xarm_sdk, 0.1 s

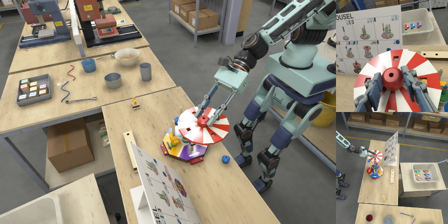R 632 194 249, 74 28 -61, 35 -94 0, 40. Base. Camera 921 620 743, -25 -69 -68, -93 37 -3
arm.set_servo_cartesian([632.3, 193.6, 249.3, -179.6, -52.7, 20.0])
arm.set_gripper_position(245)
base.move(0.0, 0.0, 0.0)

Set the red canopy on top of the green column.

arm.set_servo_cartesian([637.2, 141.6, 263.3, -180.3, -52.8, 17.6])
arm.set_gripper_position(171)
base.move(0.1, -0.2, 0.0)
